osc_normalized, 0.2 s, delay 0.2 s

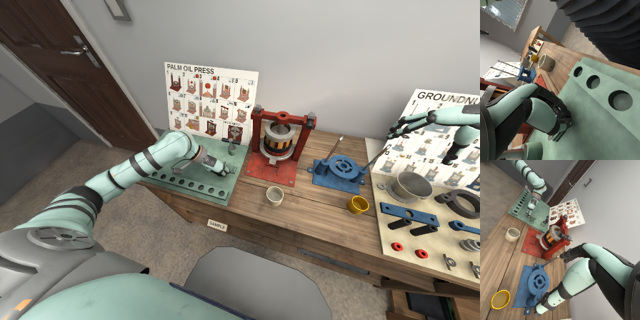R 466 -254 293, -1 0 -100, 50 87 0, 81, tips 13 -10 103, 18 89 104, 3 90 105. L 424 225 28, 20 1 -98, 0 100 1, 15, tips 13 -26 104, 18 -54 105, 3 -54 105. Base. Head 18 46. Camera 149 25 569, 54 21 -81, 30 -95 -5

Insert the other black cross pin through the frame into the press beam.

[0.000, 0.000, 0.000, 0.000, 0.000, 0.000, -1.00, 0.000, 0.000, 0.000, 0.000, 0.000, 0.000, 0.000, 0.000, 0.000, 0.052, -0.069, 0.200, 0.000, 0.000, 0.000, 0.99, 0.000, 0.000, 0.000, 0.000, 0.000, 0.000, 0.000, 0.000, 0.000, 0.000, 0.000, 0.000, 0.000, 0.000]
